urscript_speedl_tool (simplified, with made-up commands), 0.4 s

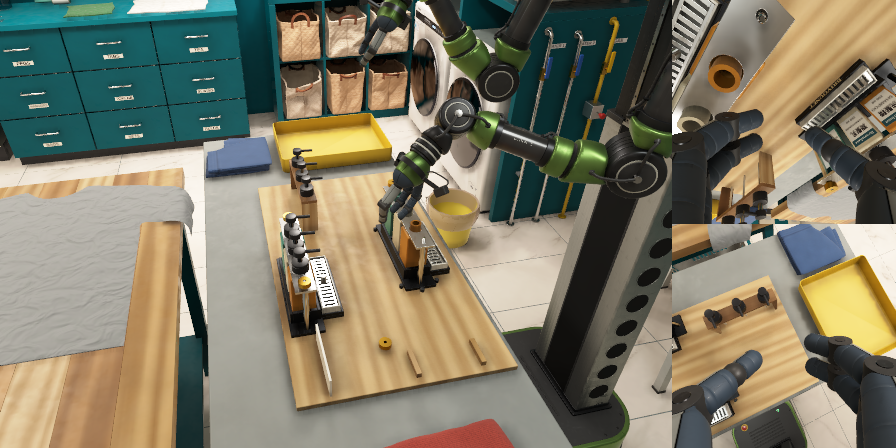R 68 429 1291, -47 87 15, 15 -9 98, 36, tips 0 -27 146, 12 25 146, -12 25 146. L 110 651 936, -32 95 5, -66 -19 -73, 35, tips 0 27 145, 12 -26 146, -12 -26 147. Base. Camera 835, -1 59 81, 100 1 0

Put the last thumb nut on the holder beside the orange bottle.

right: speedl(in_tool([0.000, 0.000, 0.000, 0.00, 0.00, 0.00]), a=5)
right: rq_move(182)
right: set_thumb([0.000, 0.000, 0.000])
right: set_index([0.000, 0.000, 0.000])
right: set_middle([0.000, 0.000, 0.000])
left: speedl(in_tool([0.151, 0.175, 0.061, 0.00, 0.21, -0.30]), a=5)
left: rq_move(183)
left: set_thumb([0.000, 0.000, 0.000])
left: set_index([0.000, 0.000, 0.000])
left: set_middle([0.000, 0.000, 0.000])
set_base([0.000, 0.000, 0.000])
